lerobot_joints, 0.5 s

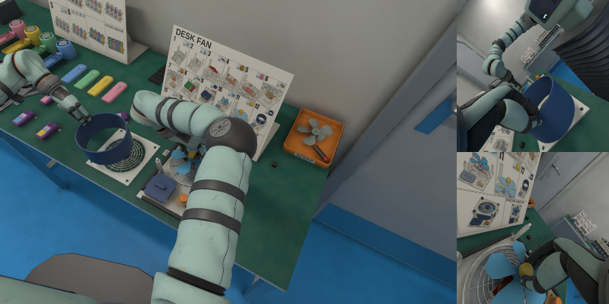R joints 101 29 -100 77 -133 125 -62, 522 -117 83, 0 0 -100, -10 -99 0, 18, tips 11 22 104, 19 53 105, 4 52 105. L joints 62 50 -39 60 -97 113 54, 542 227 112, -8 -27 -96, 27 92 -29, 0, tips 12 -33 104, 18 -41 105, 4 -43 105. Torso joints 224. Base. Camera 127 -276 738, 54 7 -84, 19 -98 4
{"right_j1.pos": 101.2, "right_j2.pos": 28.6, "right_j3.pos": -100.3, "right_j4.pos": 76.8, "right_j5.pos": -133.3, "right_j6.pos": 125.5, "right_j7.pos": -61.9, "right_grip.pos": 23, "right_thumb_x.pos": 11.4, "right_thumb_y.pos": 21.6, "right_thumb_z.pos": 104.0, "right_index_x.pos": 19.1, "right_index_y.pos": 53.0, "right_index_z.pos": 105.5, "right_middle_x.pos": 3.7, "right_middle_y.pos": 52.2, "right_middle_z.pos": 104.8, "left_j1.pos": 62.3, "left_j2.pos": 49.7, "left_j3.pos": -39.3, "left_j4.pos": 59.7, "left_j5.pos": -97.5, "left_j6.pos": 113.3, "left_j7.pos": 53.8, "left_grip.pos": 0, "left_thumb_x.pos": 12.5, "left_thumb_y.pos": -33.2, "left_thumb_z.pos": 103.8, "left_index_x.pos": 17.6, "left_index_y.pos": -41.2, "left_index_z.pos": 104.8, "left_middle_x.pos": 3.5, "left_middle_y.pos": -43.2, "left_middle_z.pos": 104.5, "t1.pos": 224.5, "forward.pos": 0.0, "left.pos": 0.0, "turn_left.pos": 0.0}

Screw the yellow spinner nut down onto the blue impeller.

{"right_j1.pos": 94.4, "right_j2.pos": 23.8, "right_j3.pos": -91.3, "right_j4.pos": 48.4, "right_j5.pos": -121.3, "right_j6.pos": 140.6, "right_j7.pos": -34.5, "right_grip.pos": 4, "right_thumb_x.pos": 16.4, "right_thumb_y.pos": 37.5, "right_thumb_z.pos": 100.0, "right_index_x.pos": 17.6, "right_index_y.pos": 41.5, "right_index_z.pos": 101.4, "right_middle_x.pos": 3.9, "right_middle_y.pos": 48.5, "right_middle_z.pos": 103.8, "left_j1.pos": 62.3, "left_j2.pos": 49.7, "left_j3.pos": -39.3, "left_j4.pos": 59.8, "left_j5.pos": -97.4, "left_j6.pos": 113.3, "left_j7.pos": 53.8, "left_grip.pos": 0, "left_thumb_x.pos": 19.1, "left_thumb_y.pos": -70.2, "left_thumb_z.pos": 79.8, "left_index_x.pos": 13.7, "left_index_y.pos": -8.2, "left_index_z.pos": 78.9, "left_middle_x.pos": 5.0, "left_middle_y.pos": -26.7, "left_middle_z.pos": 93.1, "t1.pos": 224.3, "forward.pos": 0.1, "left.pos": 0.0, "turn_left.pos": 0.0}
